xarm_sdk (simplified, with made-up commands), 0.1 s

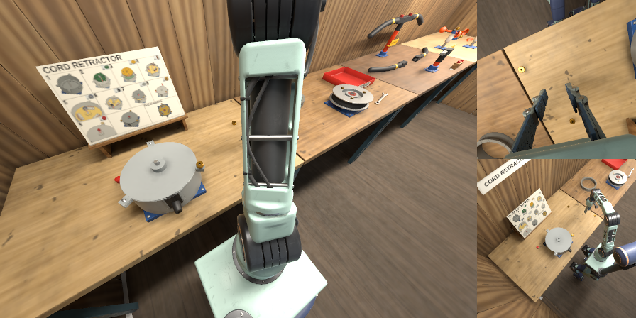R 422 -282 1042, 0 0 -100, 12 99 0, 46. Base. Camera -15 94 1461, 54 -33 -77, -52 -85 0
arm.set_servo_cartesian([422.4, -282.3, 1041.7, 179.9, 0.0, 173.3])
arm.set_gripper_position(285)
base.move(0.0, 0.0, 0.0)

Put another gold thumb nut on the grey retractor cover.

arm.set_servo_cartesian([422.4, -281.8, 1041.8, 180.0, 0.0, 173.3])
base.move(4.3, -27.8, 0.0)
